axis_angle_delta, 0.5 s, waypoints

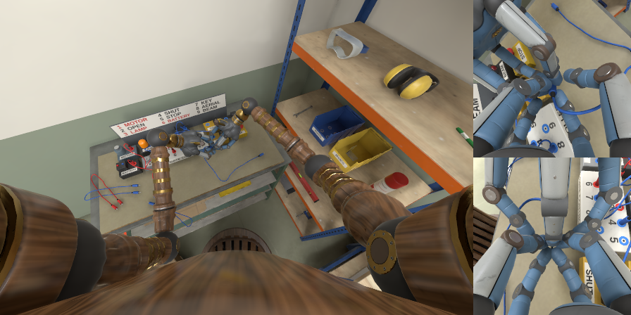R 617 115 147, -34 62 -71, 86 -10 -50, 7, tips 0 -18 177, 18 1 177, 1 9 172, -10 -1 173. L 604 143 163, 33 -61 -72, -88 -48 0, 57, tips 0 38 179, 14 0 181, 0 -39 179, -15 0 181. Base. Head 0 60. Camera 104 1 919, 50 0 -87, 0 -100 0

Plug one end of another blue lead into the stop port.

right position: 0.0 0.0 0.0; rotation: 0.29 -0.91 0.29 0.2; gripper: 1.1; thumb: 0.0 -0.2 0.0; index: 0.2 0.0 0.0; middle: 0.0 0.2 0.0; ring: -0.2 0.0 0.0
left position: 0.0 0.0 0.0; gripper: 5.8; thumb: 0.0 0.0 0.0; index: -1.6 0.0 -1.0; middle: 0.0 0.0 0.0; ring: 1.6 0.0 -1.0
base: 0.0 0.0 0.0
head: 0.1 0.0
